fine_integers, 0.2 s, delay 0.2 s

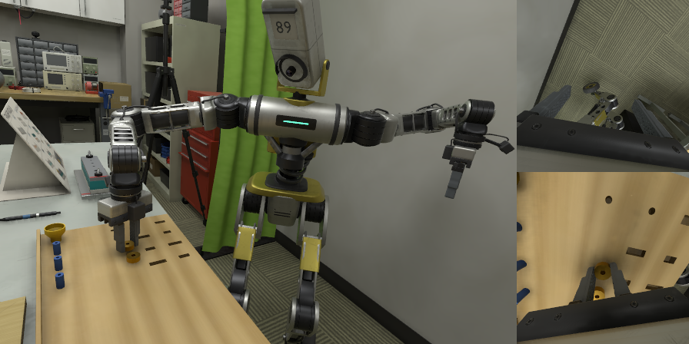R 417 -358 31, 0 1 -100, -92 39 0, 27. L 170 450 207, 0 0 -100, 87 -50 0, 110. Base. Camera 1013 -12 441, -95 -9 -30, -12 99 11
41743,-35761,3115,-17336,26113,44,2694,16999,45033,20653,27196,15719,52,11000,0,0,0

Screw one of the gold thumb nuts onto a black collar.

40001,-37283,4735,-18055,25625,47,1750,17011,45034,20649,27195,15720,52,11000,0,0,0
